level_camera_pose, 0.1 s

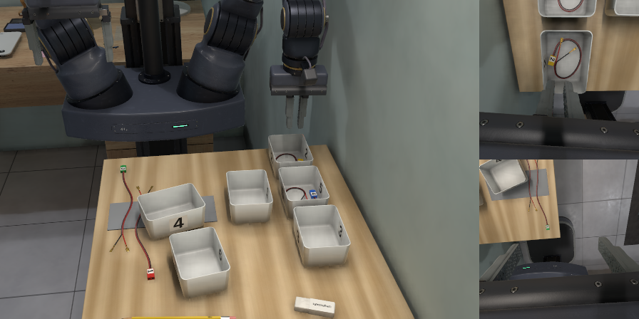R -288 367 879, 0 100 0, -99 0 -13, 110. L 120 557 983, 0 100 0, -100 0 -3, 12. Camera 659, 0 55 83, 100 -1 0
R428592470500600500401500487110 L530639496500600500400500497012

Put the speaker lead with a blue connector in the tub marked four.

L530639495500600500400500496012
